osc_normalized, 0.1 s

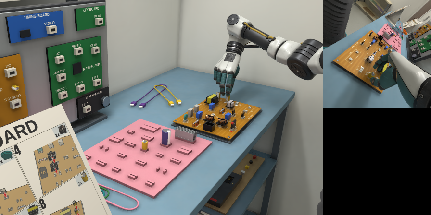R 401 -605 60, 2 4 -100, 30 95 5, 28, tips 15 25 124, 24 68 125, 6 68 125, -10 42 65, -22 40 58. Base. Camera 420 589 489, 17 -90 -40, -98 -20 3

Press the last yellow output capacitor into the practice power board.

[0.033, 0.031, 0.063, 0.001, 0.000, -0.054, 0.42, 0.000, 0.000, 0.000, 0.000, 0.000, 0.000, 0.000, 0.000, 0.000, 0.000, 0.000, 0.000, 0.006, -0.007, 0.006, 0.000, 0.000, 0.000]
